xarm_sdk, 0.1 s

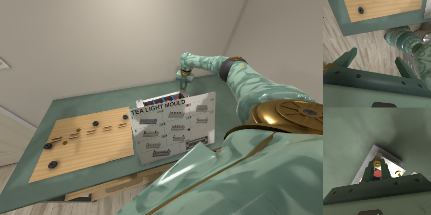R 509 -555 967, 2 -5 -100, -88 -48 1, 20. L 345 290 1197, 0 0 -100, -70 -72 0, 110. Base. Head -37 49. Camera 100 -48 1466, 53 -40 -75, -60 -80 0
right.set_servo_cartesian([509.4, -555.0, 966.5, 179.7, -2.8, -61.4])
right.set_gripper_position(151)
left.set_servo_cartesian([344.5, 289.9, 1196.5, 179.8, -0.1, -44.3])
left.set_gripper_position(850)
base.move(0.0, 0.0, 0.0)
head.move(-37.1, 48.6)

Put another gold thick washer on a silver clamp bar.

right.set_servo_cartesian([508.4, -552.8, 959.5, 180.1, -4.5, -61.4])
right.set_gripper_position(4)
left.set_servo_cartesian([344.4, 290.2, 1196.4, 179.8, -0.1, -44.4])
base.move(-0.1, -0.2, 0.0)
